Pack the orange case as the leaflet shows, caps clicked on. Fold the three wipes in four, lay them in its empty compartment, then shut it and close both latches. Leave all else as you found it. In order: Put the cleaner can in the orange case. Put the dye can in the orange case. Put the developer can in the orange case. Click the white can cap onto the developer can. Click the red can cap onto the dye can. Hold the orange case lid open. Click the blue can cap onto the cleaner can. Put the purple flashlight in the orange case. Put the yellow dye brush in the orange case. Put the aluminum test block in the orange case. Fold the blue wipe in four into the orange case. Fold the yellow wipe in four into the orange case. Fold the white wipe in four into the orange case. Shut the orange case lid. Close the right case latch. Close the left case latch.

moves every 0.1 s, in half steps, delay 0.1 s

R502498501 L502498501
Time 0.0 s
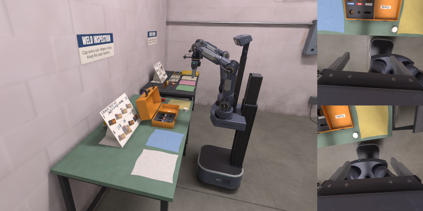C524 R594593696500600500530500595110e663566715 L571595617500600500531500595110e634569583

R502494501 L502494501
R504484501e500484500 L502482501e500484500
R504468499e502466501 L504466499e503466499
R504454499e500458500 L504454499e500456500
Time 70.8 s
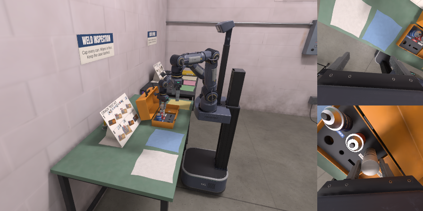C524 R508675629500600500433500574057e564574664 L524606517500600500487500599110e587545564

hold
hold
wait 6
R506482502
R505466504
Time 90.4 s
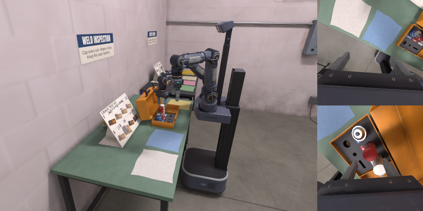C524 R507663616502600498425503566069e565575661 L524606517500600500487500599110e587545564

R532478537491528488500
R531480539491528488504
R528482540493528491500
R527482544493530491500
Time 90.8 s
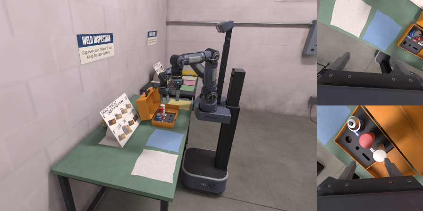C524 R512658624509599490441513580077e568567670 L524606517500600500487500599110e587545564

R528482548491528488500
R526482552492526487505
R524482553492526487500e514480537
R522482557494528487503
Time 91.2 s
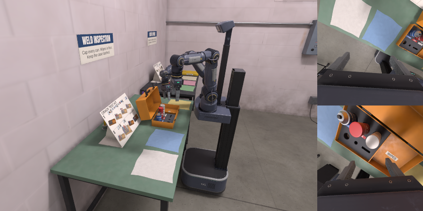C524 R518654635515597481463523590082e571561679 L524606517500600500487500599110e587545564

R522484559494526487500
R522484559492526487503
R522482559492528487500
R520484558494526487500
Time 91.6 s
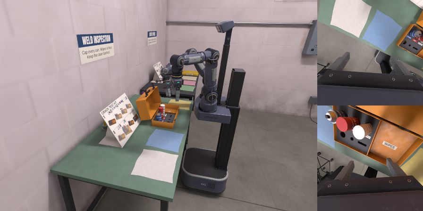C524 R522651645519595473482530594088e575557689 L524606517500600500487500599110e587545564

R520484558494526487500
R520482558492526487505
R520484558494526487500
R519484560494526487503
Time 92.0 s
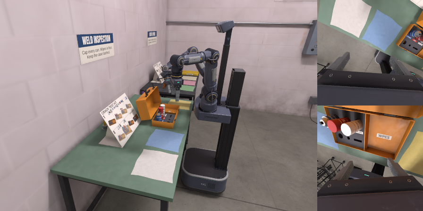C524 R526647659522590463507536593093e579555698 L524606517500600500487500599110e587545564

R518482557492526487500
R516484557492526487503
R514486556494526487500
R510488555494526487500
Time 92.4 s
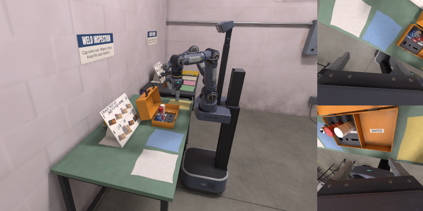C524 R530644672522586454530539587099e584553706 L524606517500600500487500599110e587545564

R503490550493526485500
R498492548491526484503
R491494543489526483500
R490496541491526482500
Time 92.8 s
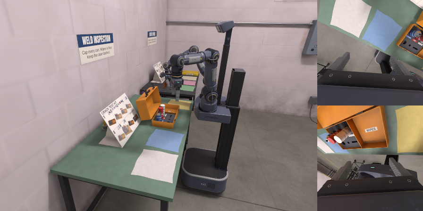C524 R530642683521580445551539577102e584554711 L524606517500600500487500599110e587545564

R487496542491526482500
R486496540489526483503
R485496541489526483500
R485498541491526482500
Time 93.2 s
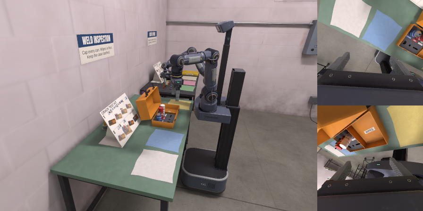C524 R527641692520573435570536562105e581558716 L524606517500600500487500599110e587545564

R483498541491526482500
R484496539491526484503
R484496539491526484500
R482498538490526481500
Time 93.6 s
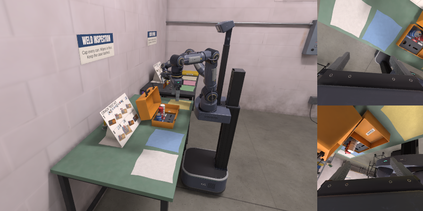C524 R522641701515566426585529544108e578563721 L524606517500600500487500599110e587545564

R480500533490526481500
R476498525491526484500
R473498516489524483500
R471502509487520483500
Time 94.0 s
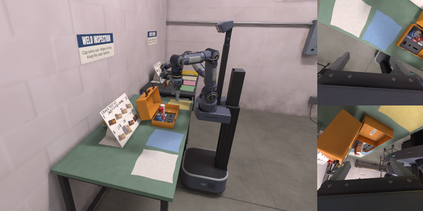C524 R517640708508559420595519524108e574568725 L524606517500600500487500599110e587545564

R467504503487520483500
R465504496487522483500e476530502
R464504494487522483500
R462502493486520485500
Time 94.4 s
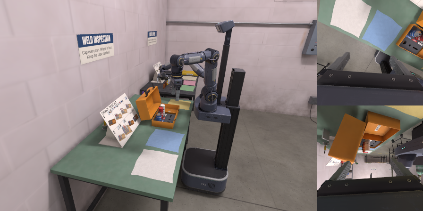C524 R510641709502550414600507507108e569575727 L524606517500600500487500599110e587545564

R462504493486520485500
R462504493487522483500
R462504493487522483500
R462504493487522483500
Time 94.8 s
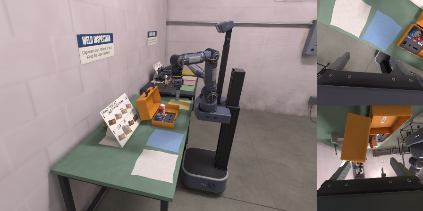C524 R501642707495541409599493491108e565581728 L524606517500600500487500599110e587546564

R462506493487522483500
R464504494488520485500
R473506486493512491500
R482508479
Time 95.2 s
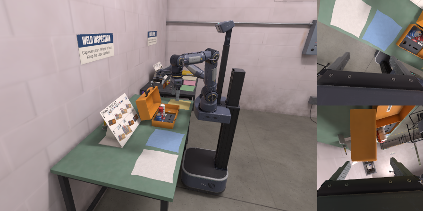C524 R492644705485534407595479477108e563586728 L524606517500600500487500599110e587546564

R486510474
R489510477
R495506485
hold
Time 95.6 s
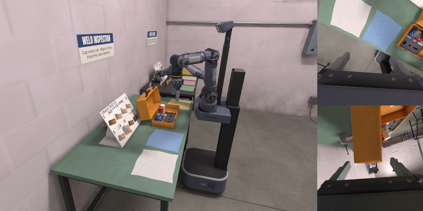C524 R489646701484533407594478476108e560588727 L524606517500600500487500599110e587546564

hold
hold
R496504492499500497500
R489508483499500496500
R489510477499500496500
